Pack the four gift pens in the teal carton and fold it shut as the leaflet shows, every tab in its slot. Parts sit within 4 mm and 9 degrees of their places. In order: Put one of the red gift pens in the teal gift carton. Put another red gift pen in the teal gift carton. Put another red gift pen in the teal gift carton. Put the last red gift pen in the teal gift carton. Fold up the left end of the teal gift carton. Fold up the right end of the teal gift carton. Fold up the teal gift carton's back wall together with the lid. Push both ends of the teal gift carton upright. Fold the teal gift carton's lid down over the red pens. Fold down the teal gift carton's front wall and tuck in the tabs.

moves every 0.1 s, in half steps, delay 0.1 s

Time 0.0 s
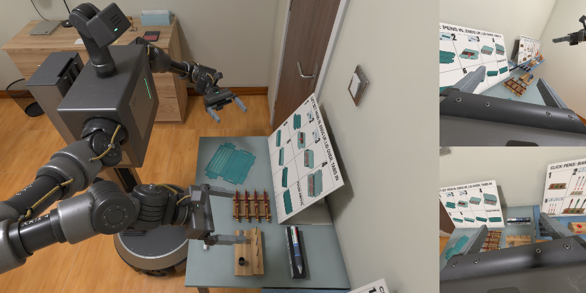C549 R508652321586550514517499401110e397605278 L508676435552507415415494448110e463705548

hold
R500498500 L500498500
R500490500e500490500 L500490500e500490500
R500480500e500480500 L500480500e500480500
R500470500e500470500 L500470500e497470500
R499462501e500462500 L499462501e497462500
R500454500e500454500 L499454501e501454501
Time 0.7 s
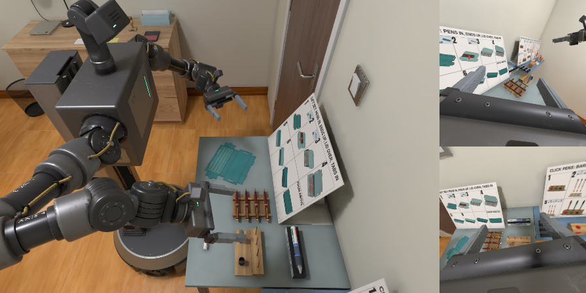C549 R508649321586550514517499401110e397602279 L508672435552507415415494448110e463702548

R500446500e497448503 L500446500e510446502
R500442500e496446504 L500442500e513444502
R499448501e499450501 L500448500e506448500
R500454500e500454500 L500454500e500454500
R500456500e501456499 L500456500e499456499
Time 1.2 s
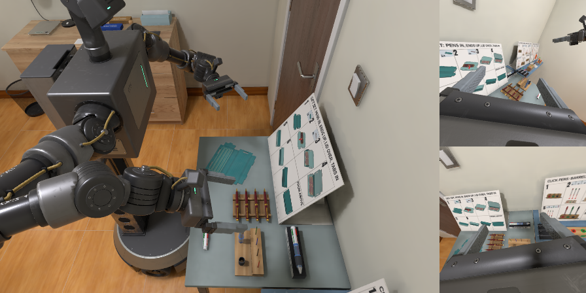C549 R508636321586550514517499401110e396589279 L508659435552507415415494448110e464689548

R500454500e500456500 L500454500e500454500
R500452500e500454500 L500452500e501452501
R500454500e500454500 L500454500e500454500
R500454500e500454500 L500454500e500454500
R500456500e501456499 L500456500e497456500
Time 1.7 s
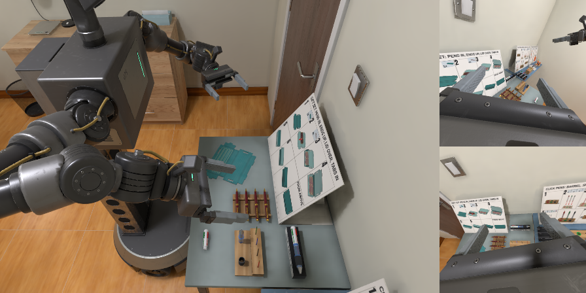C549 R508625321586550514517499401110e396578279 L508648435552507415415494448110e465677548

R500454500e500454500 L500454500e499454499
R499452501e500454500 L499452501e500454500
R499454501e500454500 L499454501e500456500
R500454500e500456500 L500454500e500456500
R500456500e500454500 L500456500e500454500
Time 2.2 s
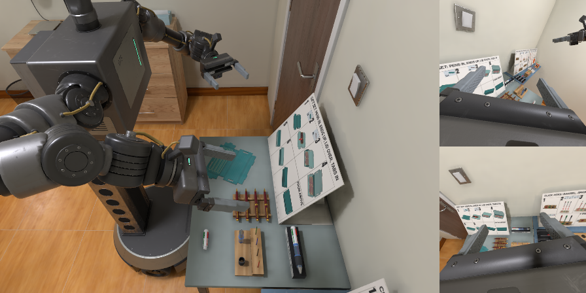C549 R508613321586550514517499401110e396567279 L508636435552507415415494448110e464666548

R500454500e500454500 L500454500e500454500
R500456500e500456500 L500456500e499456501
R500456500e501456499 L500456500e497456500
R500454500e500454500 L500454500e500454500
R500456500e500456500 L500456500e499456499
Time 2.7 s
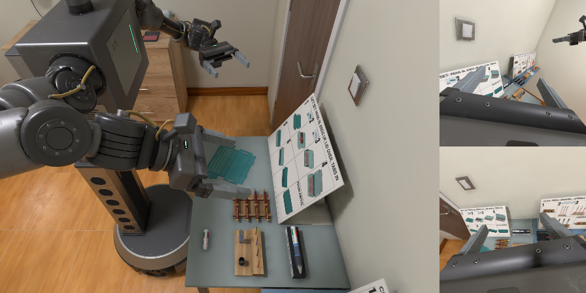C549 R508602321586550514517499401110e396556279 L508625435552507415415494448110e464655548

R500454500e500454500 L500454500e500454500
R500456500e501456499 L500456500e497456500
R499458501e501456499 L500458500e494458500
R499466501e504464496 L499466501e487468498
R500476500e503474497 L499476501e490478498
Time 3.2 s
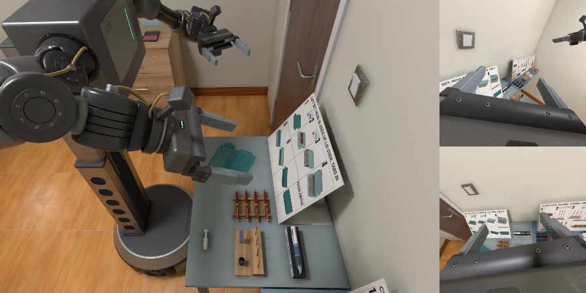C549 R508591321586550514517499401110e396544279 L508614435552507415415494448110e464644548

R500488500e501486499 L500488500e496488498
hold
hold
hold
hold
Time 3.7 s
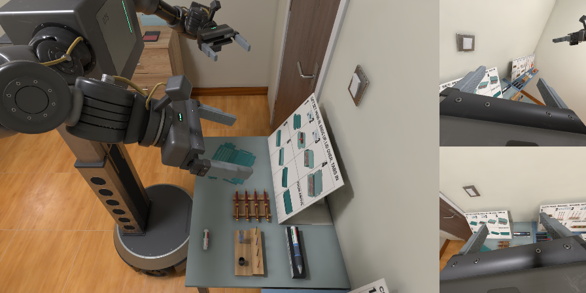C549 R508588321586550514517499401110e397541278 L508611435552507415415494448110e462641548

hold
B498500506
B493500521
R500498503 B487500537
L496498504 B484499543
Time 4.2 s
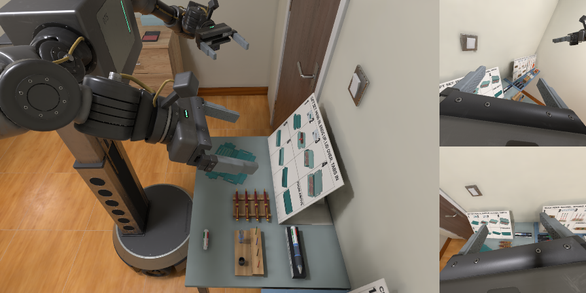C549 R511588325585550518521499402110e399541279 L506611439555507417417494444110e458641549

B487500534
B493500518
R503502494
hold
hold
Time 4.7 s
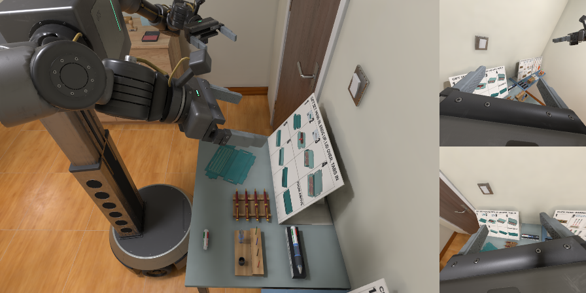C549 R514588336583550524529498404110e409541280 L500611449562507422422494438110e441641555

hold
hold
hold
R501500501503500500500
R508504500507500502500
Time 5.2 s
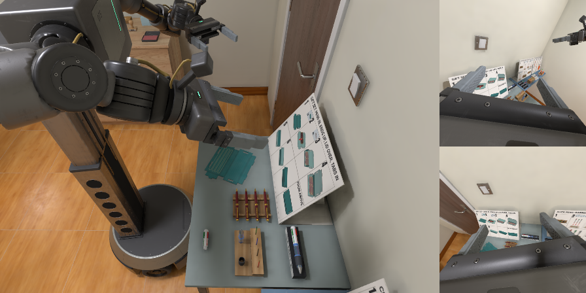C549 R514588336583550524529498404110e409541279 L500611449562507422422494438110e441641555

R514506503517500503500
R518506510527500505500
R524506519535498505500e522556479
R531508523545496507500e527570477
R539516524551498510500e536582477
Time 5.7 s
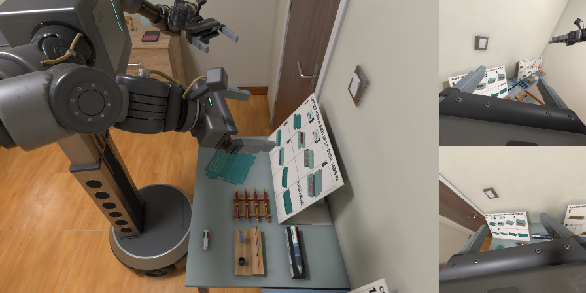C549 R518589338581546535529519406110e411547277 L500611448562507422422494438110e441641555

R549532514555504517500e549588481
R558558508556510527500e561596486
R565580510557516537500e574598493
R566600520558518544500
R568610537558516549500e592604512
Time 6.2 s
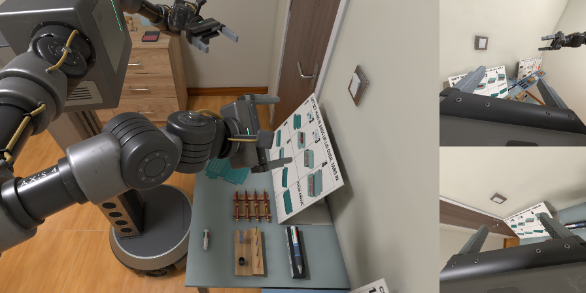C549 R532602342576542551514565426110e424570273 L500611448562507422422494438110e441641555

R567620558557514554500e598604525
R562622579551512556500e605594538
R552636592544514563500e613582552
R536662587531522573500e609574562
R513702571514532587500e610570575
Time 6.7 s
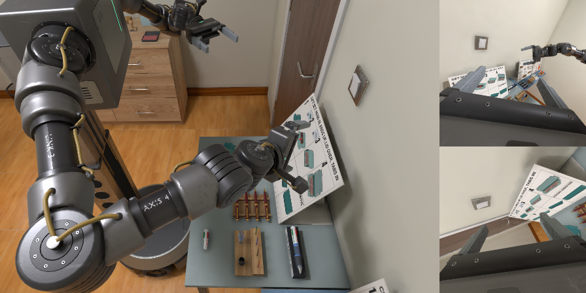C549 R547633358560550563467587462110e449594280 L500611448562507422422494438110e441641555

R486718555497540592500e604564583
R467704540482542589500e598554588
R453676531473540579500e591542593
R446646521467538567500e580534592
R447616512463534554500e569526589
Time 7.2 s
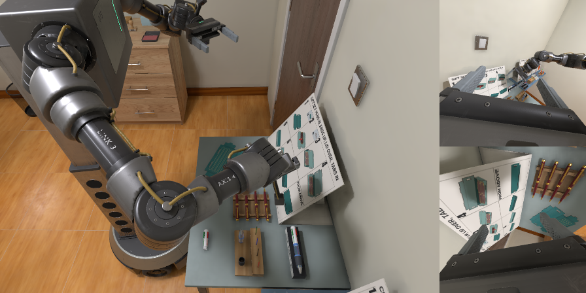C549 R541682370527587542409538480110e475609300 L500611448562507422422494438110e442641555

R450592503461532543500e560520586
R458568496462526533500e552512578
R468548492465522525500
R476532490470516518500
R483520491476512509500
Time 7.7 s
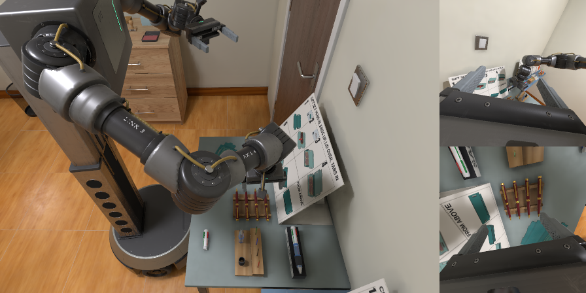C549 R531701370504599510400504498110e489614320 L500611448562507422422494438110e441641555

R489512494483508505500
R494504497491504503500
hold
R499500499
hold
hold
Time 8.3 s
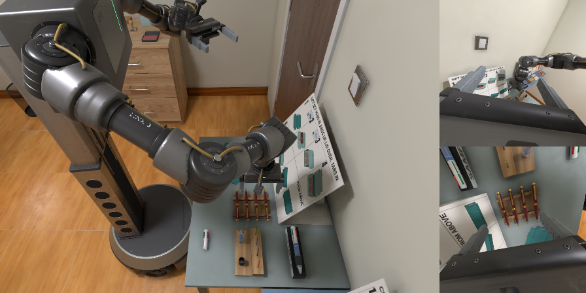C549 R529703370500600500400500502110e492615327 L500611448562507422422494438110e442641555

R508518500500500500460e508494512
R521538502500500500460e515496527
R534558504500500500460
R540566504500500500460
R531560504500498500460
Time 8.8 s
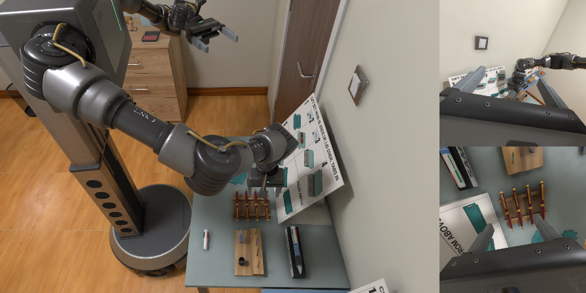C549 R533712370500600500400500502077e494615331 L500611448562507422422494438110e441641555

R518542502500498500460
R507524502499500499466
R501510501
hold
hold
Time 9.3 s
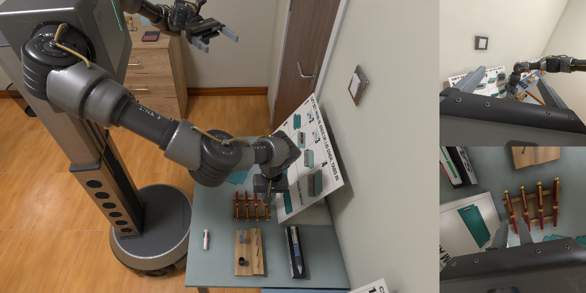C549 R537720370500600499400500502022e495620340 L500611448562507422422494438110e441641555

hold
hold
hold
R500516500
R500530500
R500540500
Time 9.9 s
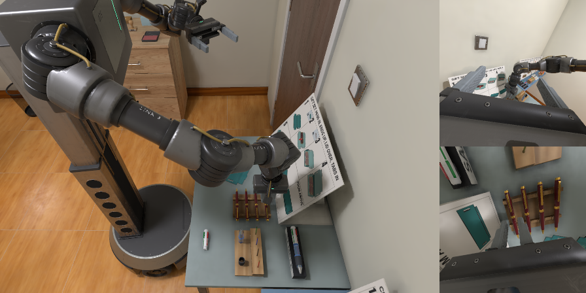C549 R537722370500600499400500502022e495620340 L500611448562507422422494438110e441641555

R500538500
R500532500
R500524500
hold
R500504500
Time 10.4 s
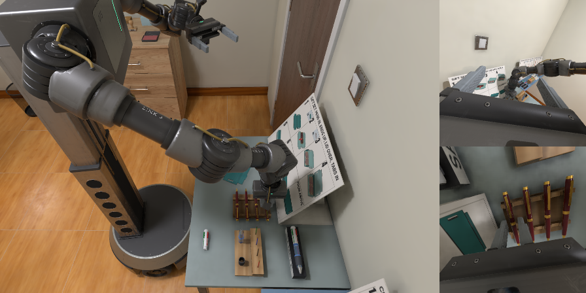C549 R537730370500600499400500502022e494625346 L500611448562507422422494438110e441641555

hold
R500500500500500500487
hold
R500500500
hold
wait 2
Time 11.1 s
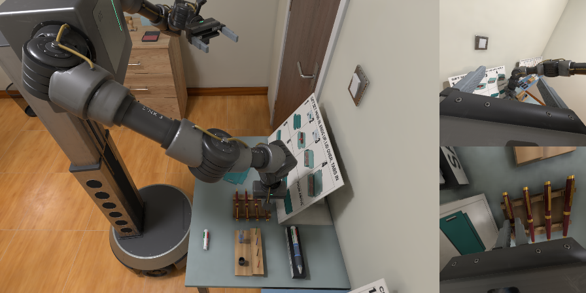C549 R537730370500600499400500502010e494625346 L500611448562507422422494438110e441641555

R500500500500500500497
R500500500500500500506
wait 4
R500478500
R497456503
R490436515500504497500
R474434533500508494500
R458456557500512492500
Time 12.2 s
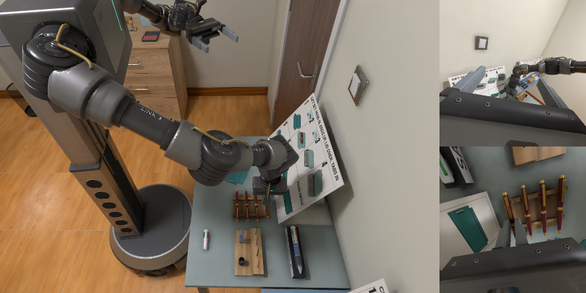C549 R537723371501600499400501503010e494622341 L500611448562507422422494438110e441641555

R443486577500516489500
R437506588499520487500
R437508591497520486500e494532534
R436508589497520486500e496530548
R436508586497518486500
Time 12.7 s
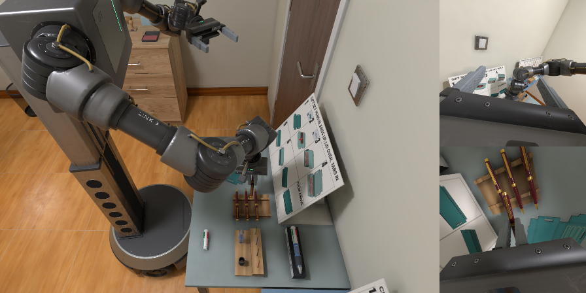C549 R524718389511599498402511517010e492625340 L500611448562507422422494438110e441641555

R434508588497518486500
R436508586496520487500e498528588
R434508590495520486500e509510608
R437506588495520486500e513494623
R439506584493518487500e508486630
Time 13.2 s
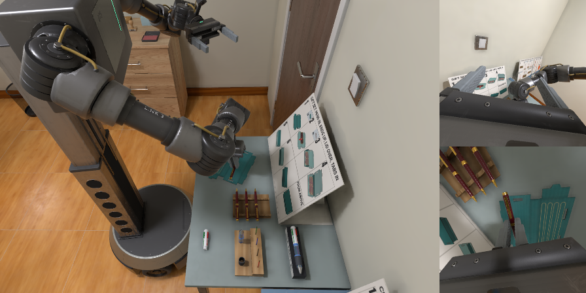C549 R508720411522597492408523532010e492632359 L500611448562507422422494438110e441641555

R445508572495518489500e500482627
R462516550496512493500e498484596
R478522526499506496500e496488559
R493518507e499490528
R497510503500502500500e501492516
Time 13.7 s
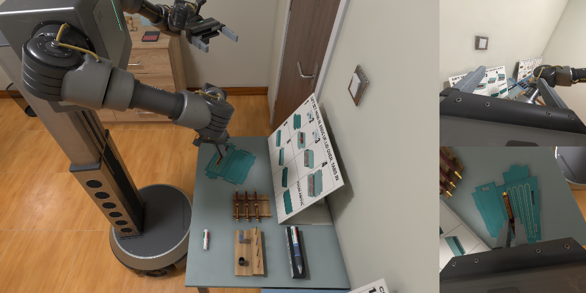C549 R497723426529595485415532541010e492629385 L500611449562507422422494438110e441641555

Re501496507
hold
hold
hold
hold
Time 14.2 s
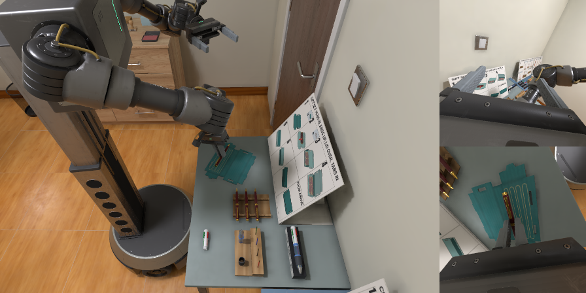C549 R497725427529595485415532542010e492628387 L500611448562507422422494438110e441641555

R506520494
R509536492500498500500
R509536492
R507526496
R506514497
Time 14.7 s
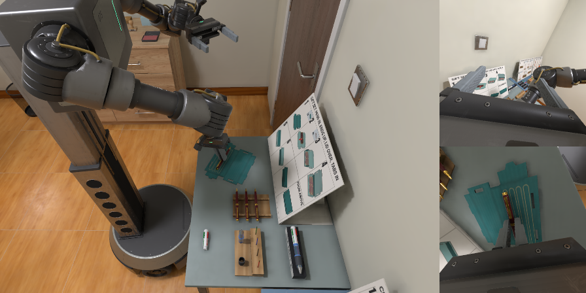C549 R498730426529595485415532541010e491630386 L500611448562507422422494438110e441641555

R503506497500500500514
R500502500500500500504
hold
hold
hold
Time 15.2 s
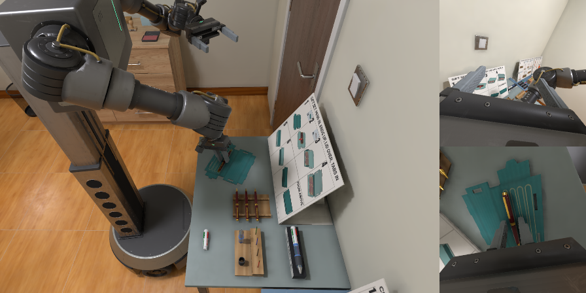C549 R499732425529595485415533541023e490631386 L500611448562507422422494438110e441641555

hold
hold
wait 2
R496476501
R492454500501498501505
R496440476503494503500e532462464
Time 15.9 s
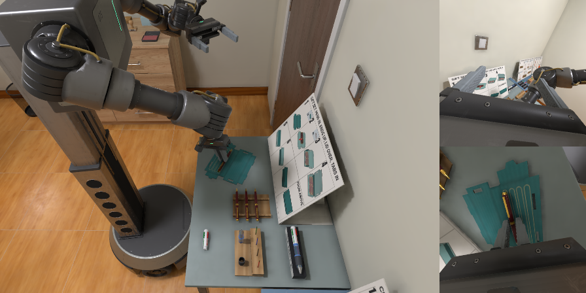C549 R498729426529595486415532541014e491631386 L500611448562507422422494438110e441641555

R507444446503488509500
R519462413505482514500
R526482394507476519500
R529494383505474520500
R529496383505474520503e506456362
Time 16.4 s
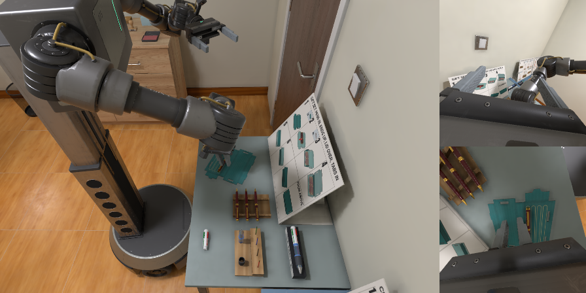C549 R501719409521598493407522530019e499621366 L500611448562507422422494438110e441641555

R528494385505474520500e497454373
R527494386504474518500e490456385
R527494389504476518500
R526496394502478517500
R519502421501484513500
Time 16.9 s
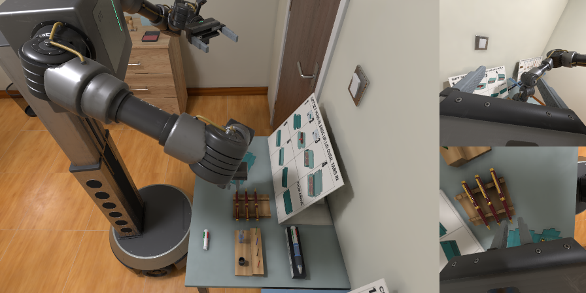C549 R508718380505600499401506509022e498611335 L500611448562507422422494438110e441641555

R510508452500490508500
R506508480501494504500
R503506492
R502502496
hold
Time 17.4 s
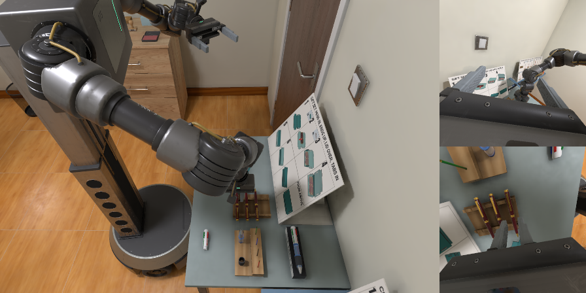C549 R510720371500600500400500502022e495609328 L500611449562507422422494438110e441641555

hold
hold
hold
hold
hold
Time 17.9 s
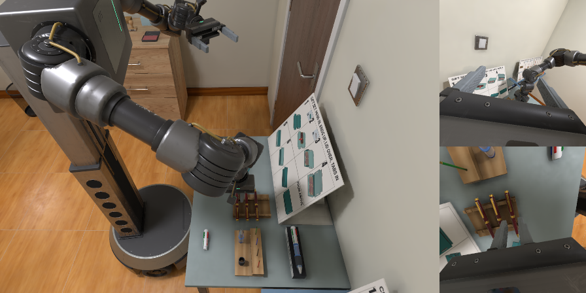C549 R510720371500600500400500502022e495609327 L500611448562507422422494438110e441641555

R500516500
R500532500
R499540501
R501538501
R501532501
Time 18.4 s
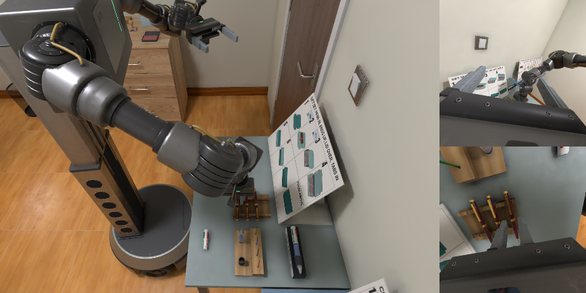C549 R510726371500600500400500502022e494612329 L500611448562507422422494438110e441641555

R500524500
R499512499
hold
R500500500
R500500500500500500486
hold
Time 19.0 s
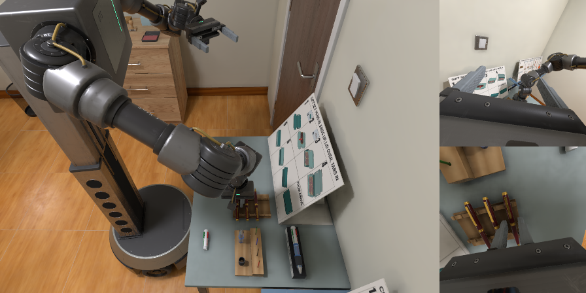C549 R510730371500600500400500502022e494616331 L500611448562507422422494438110e441641555

hold
hold
hold
hold
R500476500e509478497
R500450503499498501500e512460489
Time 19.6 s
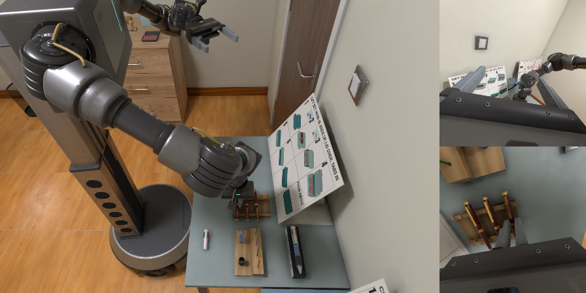C549 R510730371500600500400500502010e494616331 L500611448562507422422494438110e441641555

R495432515499482501500e518452496
R488432531498462504500
R483452546497440508500
R482478556496428510500
R480494560496420510500
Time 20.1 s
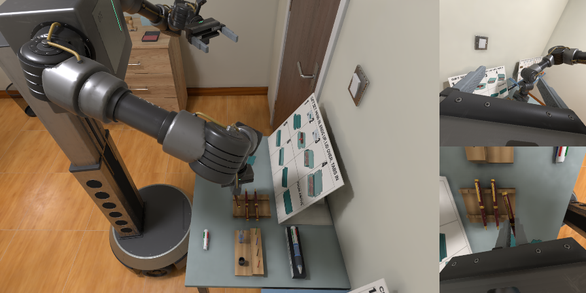C549 R508716378497600498404497473010e498606333 L500611448562507422422494438110e442641555

R480498560494418508500
R480498560494418508500
R479500559493420507500e514508587
R480502560491420505500
R482504559490422504500
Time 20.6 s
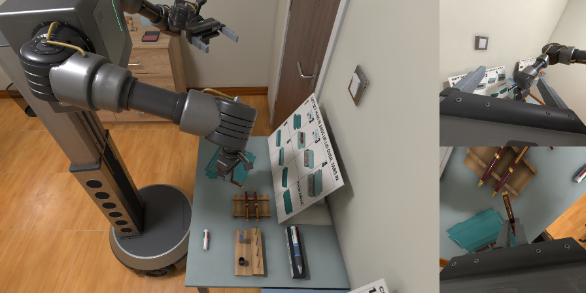C549 R503715392494599490444488418010e504605352 L500611448562507422422494438110e442641555

R483504560490420504500e501508591
R484504562490420501500e494516586
R483506560490420501500
R486506561490420498500e485518580
R486508561490418498500e483516580
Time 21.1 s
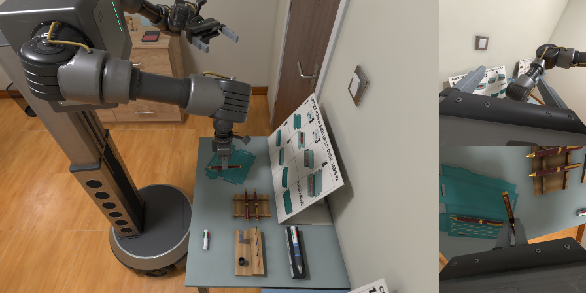C549 R499717407503598480508479403010e504608375 L500611448562507422422494438110e441641555

R486510563490418496500
R487510562492420494500e477516572
R487512565492422494500e475522557
R487512562493424493500e474530542
R487514556494428494500e475532532
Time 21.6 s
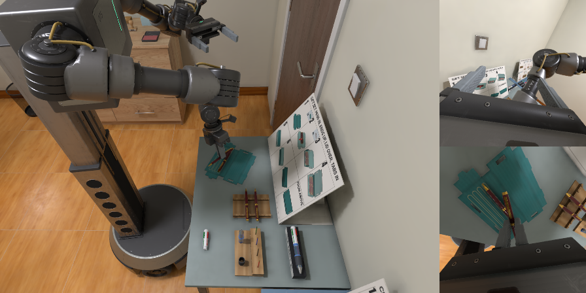C549 R496720423521596480568471432010e499612393 L500611448562507422422494438110e442641555

R491520539496450496500e479536512
R495526524497472497500e482538501
R498522510499488499500e486532491
R500512503501494499500e493520490
Re499508490
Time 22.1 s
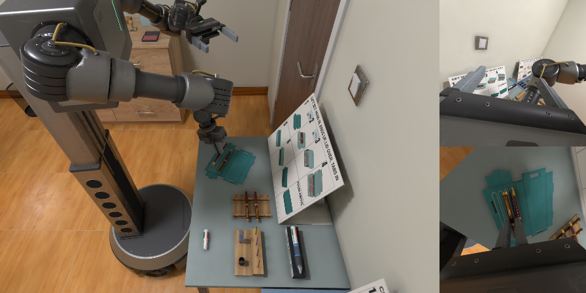C549 R495724431529594485585467458010e493621397 L500611448562507422422494438110e441641555

R497502500
R499500501500500500500
hold
hold
hold
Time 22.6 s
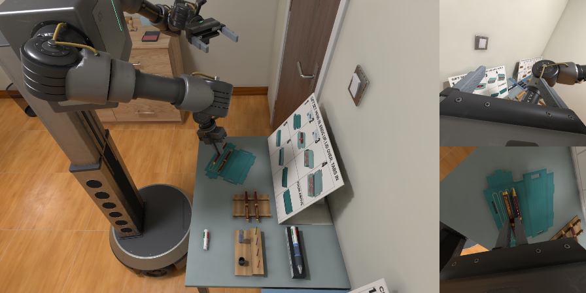C549 R495725431530594486585467459010e493622396 L500611448562507422422494438110e441641555

hold
R506518494
R512534492e490526487
R512538492e488532484
R507526496e489526486
R506514497
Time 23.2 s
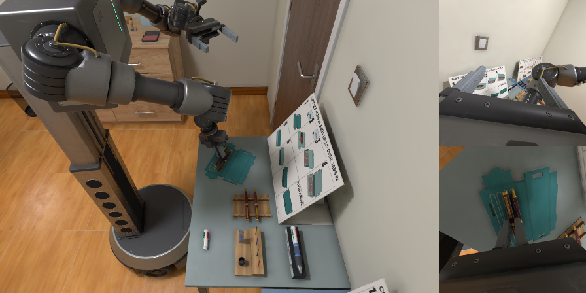C549 R496730430529594486585467458010e491626394 L500611448562507422422494438110e441641555

R501508499500500500504
hold
hold
hold
hold
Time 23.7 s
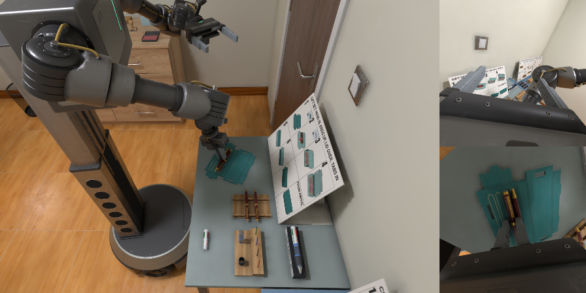C549 R497732430529594486585467459014e490628393 L500611448562507422422494438110e441641555

hold
hold
hold
R496476501
R494454500500498500504
R505440482501494504500
